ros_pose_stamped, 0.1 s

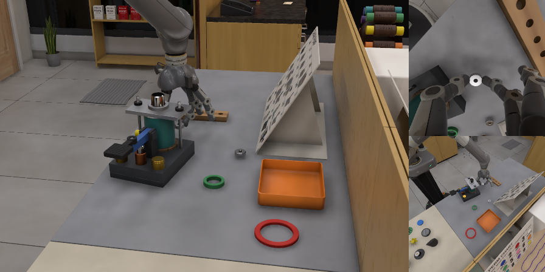R 561 412 54, 1 1 -100, 71 71 2, 25, tips 0 -28 176, 30 97 176, 0 21 178, -30 96 175. Base. Camera 812 -893 625, -12 90 -42, 99 13 -2
pose: {position: {x: 0.5609, y: 0.4123, z: 0.0543}, orientation: {x: 0.383, y: 0.924, z: 0.009, w: 0.002}}
gripper: {position: 0.0254}
thumb: {thumb_x: 0.0000, thumb_y: -0.0281, thumb_z: 0.1758}
index: {index_x: 0.0303, index_y: 0.0969, index_z: 0.1756}
middle: {middle_x: 0.0000, middle_y: 0.0206, middle_z: 0.1783}
ring: {ring_x: -0.0303, ring_y: 0.0963, ring_z: 0.1753}
base: {forward: 0.0000, left: 0.0000, turn_left: 0.000}

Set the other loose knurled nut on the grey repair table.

pose: {position: {x: 0.5610, y: 0.4125, z: 0.0531}, orientation: {x: 0.383, y: 0.924, z: 0.009, w: 0.002}}
gripper: {position: 0.0100}
thumb: {thumb_x: 0.0000, thumb_y: -0.0235, thumb_z: 0.1746}
index: {index_x: 0.0303, index_y: 0.0975, index_z: 0.1753}
middle: {middle_x: 0.0000, middle_y: 0.0121, middle_z: 0.1758}
ring: {ring_x: -0.0303, ring_y: 0.0968, ring_z: 0.1750}
base: {forward: 0.0001, left: 0.0000, turn_left: 0.000}
